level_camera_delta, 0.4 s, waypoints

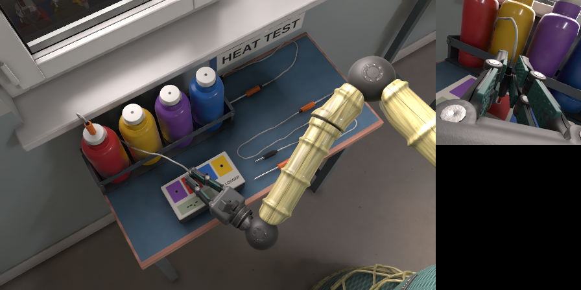R -66 1087 378, -77 0 64, 64 0 77, 14. Base. Camera 1195, 0 92 40, 100 0 0

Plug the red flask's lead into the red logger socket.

R501528500500500499486 B500500500
